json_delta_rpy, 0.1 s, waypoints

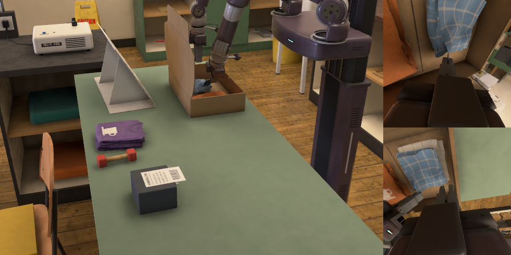R 436 -264 116, 0 -1 -100, 3 -100 1, 9. L 395 -154 55, -3 -56 -83, -5 -83 56, 1. Base. Camera 926 1670 815, -20 -86 -47, -97 23 -1

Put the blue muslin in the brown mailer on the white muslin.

{"right": {"position": {"x": -0.2, "y": 0.4, "z": 0.0}, "rotation": {"roll": 0.3, "pitch": 0.1, "yaw": -0.1}}, "left": {"position": {"x": 6.7, "y": 5.2, "z": 0.2}, "rotation": {"roll": -0.3, "pitch": 0.2, "yaw": -2.2}, "grip": 0.00}}
